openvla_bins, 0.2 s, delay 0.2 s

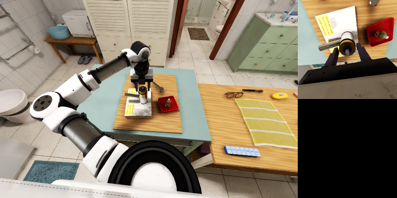R -35 -58 631, 0 61 79, 100 -3 2, 56. Camera 623, 0 -61 -79

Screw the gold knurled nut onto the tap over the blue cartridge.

128 128 127 128 77 62 130
